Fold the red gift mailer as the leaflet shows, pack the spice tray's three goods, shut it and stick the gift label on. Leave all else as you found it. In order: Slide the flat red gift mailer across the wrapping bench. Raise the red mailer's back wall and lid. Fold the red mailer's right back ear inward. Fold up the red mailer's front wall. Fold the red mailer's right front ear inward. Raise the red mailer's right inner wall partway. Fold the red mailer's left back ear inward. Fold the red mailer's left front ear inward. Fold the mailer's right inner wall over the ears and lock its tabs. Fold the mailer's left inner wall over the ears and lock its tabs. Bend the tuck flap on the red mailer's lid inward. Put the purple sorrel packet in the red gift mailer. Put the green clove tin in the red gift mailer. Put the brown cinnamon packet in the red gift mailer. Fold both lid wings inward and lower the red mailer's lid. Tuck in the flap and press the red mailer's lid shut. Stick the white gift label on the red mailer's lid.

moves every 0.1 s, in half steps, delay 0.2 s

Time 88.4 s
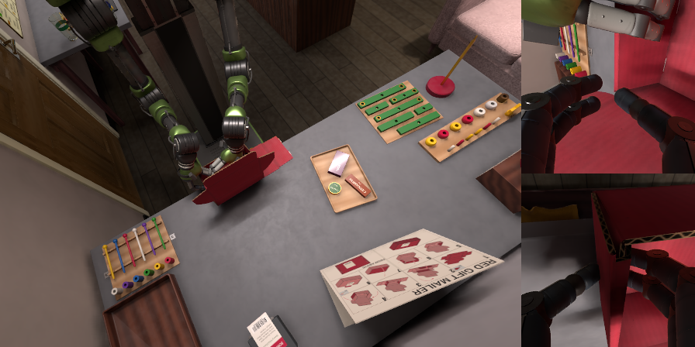C564 R411745355531594485580483558018t500486642i512522645m488519645e356703442 L428722352436556448555581520011t500515645i512486647m488486647e451695462

R505512507t500498502i500498500
R501512504t500510497i500488497m500488497
R498508502t500522490i500480494m500480493
R494504499t500527486i500478492m500478492
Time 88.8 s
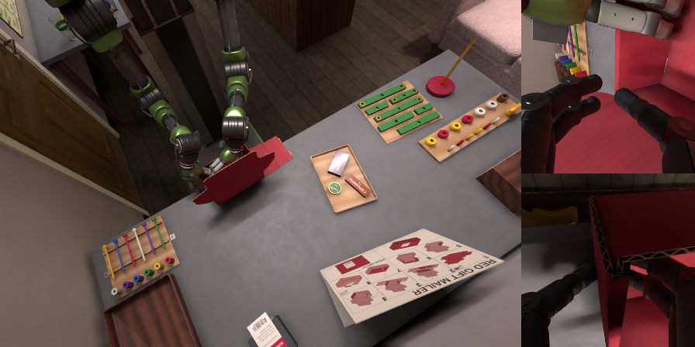C564 R411748356530594485580483558023t500482643i512523646m488521646e356703442 L428722352436556448555581520011t500515645i512486647m488486647e451695462

R492504498i500478492m500478491
R492502498t500526486i500478492
R492500498m500480492
R494498499t500521489i500485495m500484494
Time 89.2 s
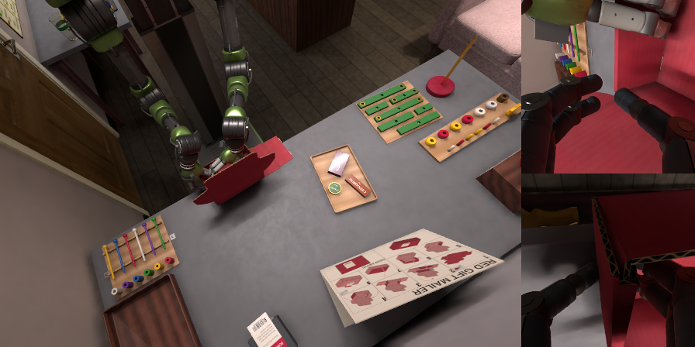C564 R411748356530594485580483558013t500486642i512518644m488516644e356703442 L428722352436556448555581520011t500515645i512486647m488486647e451695462

Rt500513495i500493499m500491498
Rt500511496
Rt500512495m500489497
Rt500513494i500490497m500487496
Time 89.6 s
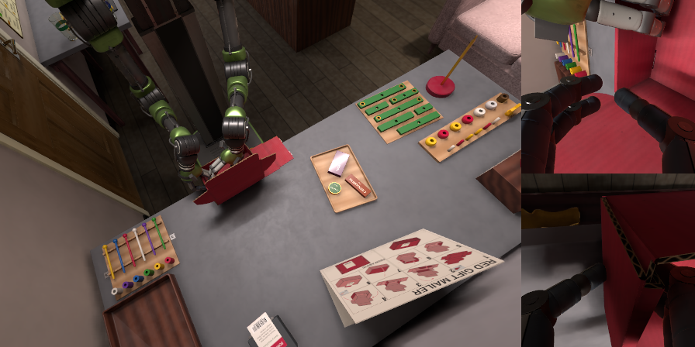C564 R410748355530594486580483558004t500492641i512513644m488512644e355703442 L428722352436556448555581520011t500515645i512486647m488486647e451695462

hold
hold
Rt500515493
hold
R497500503
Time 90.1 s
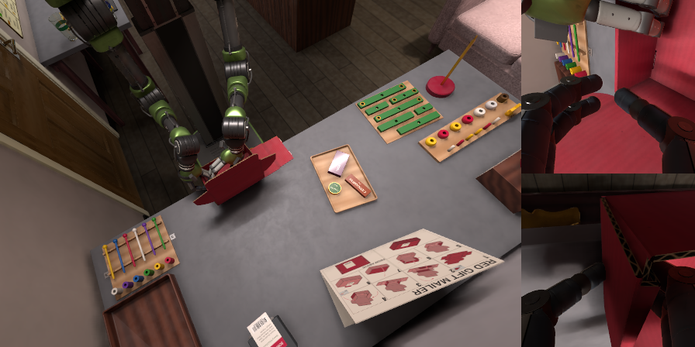C564 R410748355530594486580483558004t500491642i512513645m488512645e355703442 L428722352436556448555581520011t500515645i512486647m488486647e451695462

Rt500515492i500489496m500487495
hold
R500498502
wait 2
Rt500511495i500493498m500490497 L475500484497500503500
Rt500507497i500496499m500493498 L450502466496500507500
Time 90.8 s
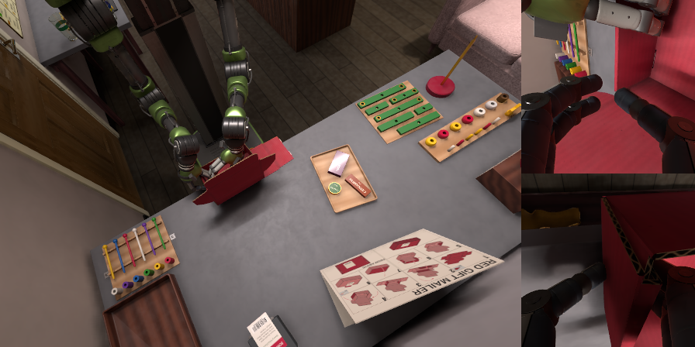C564 R410748355530594486580483558004t500492642i512513645m488512645e355703443 L428722352436556448555581520011t500515645i512486647m488486647e451695462

Rt500505498i500498499m500495499 L429504451494502511500
Rt500503499i500499500m500497499 L419506447493502513500
Rt500502500i500499500m500498500 L421514448491502512500
Rt500501500i500500501m500498500 L430526454491502512500
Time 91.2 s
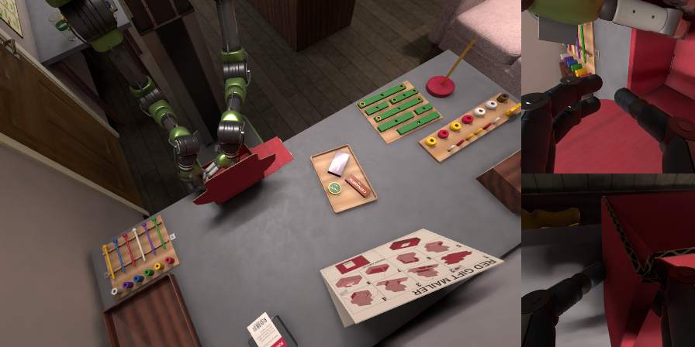C564 R410748355530594485580483558005t500491642i512514645m488513646e355703443 L421723347434553447552583518011t500515645i512486647m488486647e450694459

L452534469
L473536484
L491536496
Rt500501500 L498534502
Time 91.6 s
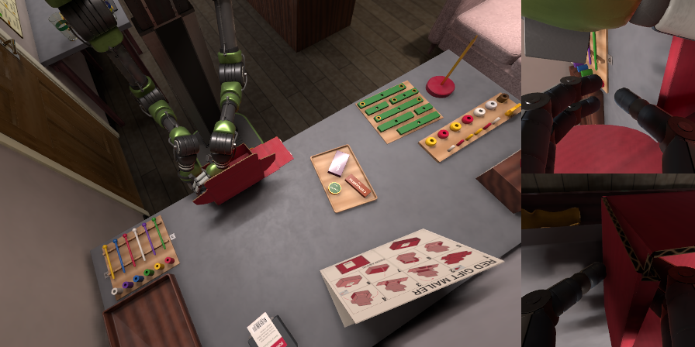C564 R410748355530594485580483558007t500490643i512515646m488513646e355703443 L411726340430547446547587514011t500515645i512486647m488486647e447691454

Rt500500501i500499499m500499500 L501530504t500503501
hold
Lt500511504
Rt500502499i500499499m500497499 Lt500514505
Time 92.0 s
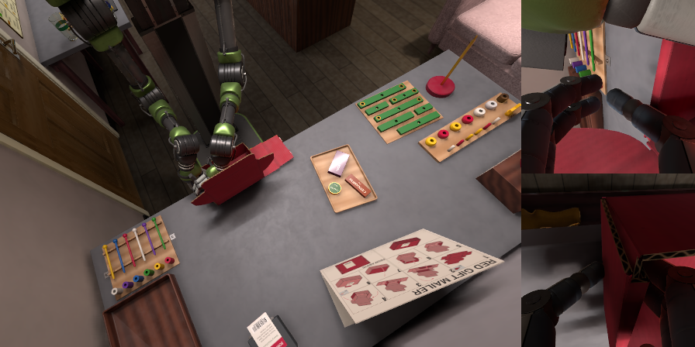C564 R409748356530594485580483558007t500489644i512514646m488513646e355703443 L411729339430546445547587514003t500506642i512486647m488486647e447691453

Rt500501500i500499500m500498499 Lt500517505
Lt500518506
Lt500520506
Lt500521506
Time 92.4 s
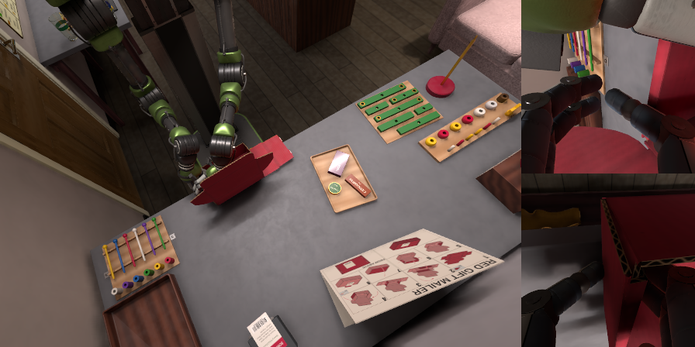C564 R410748356530594485580483558007t500489644i512514646m488512646e356703442 L411729339431547445548587514003t500506643i512486647m488486647e447691453

Lt500522505
Lt500522504
R500502498 Lt500522504
R499502496 Lt500522504
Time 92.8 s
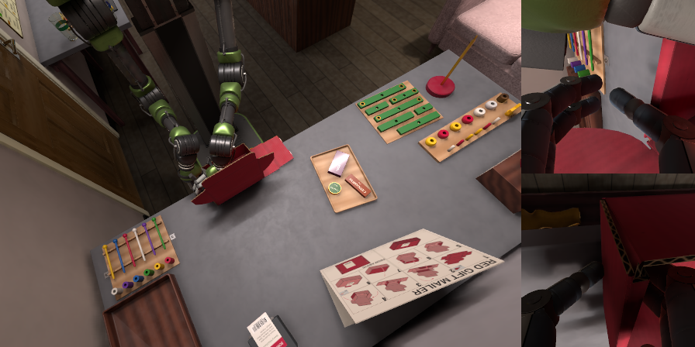C564 R410748356530594485580483558007t500488645i512514646m488512646e356703442 L411729339431547445548586514007t500510645i512486647m488486647e446691453

hold
Rt500502499m500498500 Lt500522503
hold
hold
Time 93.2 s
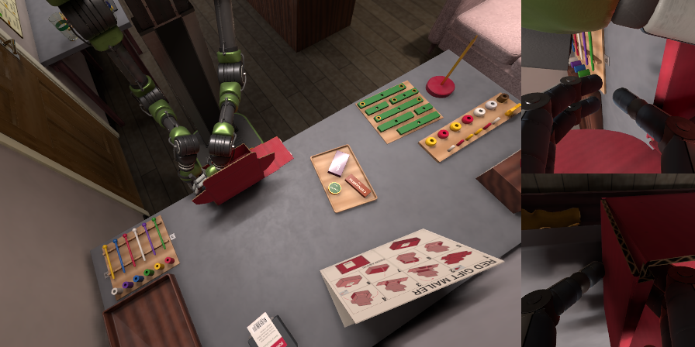C564 R409748356530594485580483558007t500489645i512514646m488513646e356703442 L411728339431548445549586514010t500513645i512486647m488486647e446691453

Ri500498500m500497499 Lt500522504
Rt500501500
Rt500506498i500494498m500492497 L499516506499504506500
Rt500513494i500488495m500487495 L495496511498510510500
Rt500521488i500482491m500481491 L497474516495512515500
Rt500523486i500479490m500478489 L502456517491512521500
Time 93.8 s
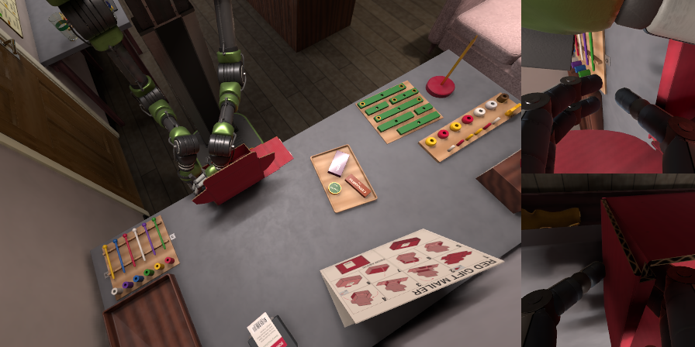C564 R409748356530594485580483558006t500490644i512514646m488512646e356703442 L410728339431548446549586514013t500516646i512486647m488486647e446691453

Rt500524485i500477489m500475488 L521446527489508520500t500512501
L547444539t500503500
Rt500519489i500482492m500480491 L561454548t500486498
Rt500516492i500485494m500483493 L563474549497498505500t500482498
